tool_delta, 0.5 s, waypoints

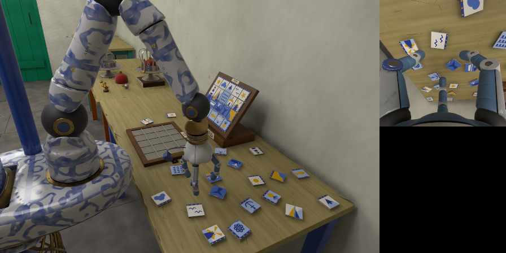R 51 503 601, 9 99 3, 21 -5 98, 77, tips 0 -48 147, 40 23 147, -39 23 147. Base. Camera 626, 2 47 88, 100 -4 0

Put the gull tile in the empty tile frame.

R490485567500496516488t500504500i498499499m501499499 B500500500
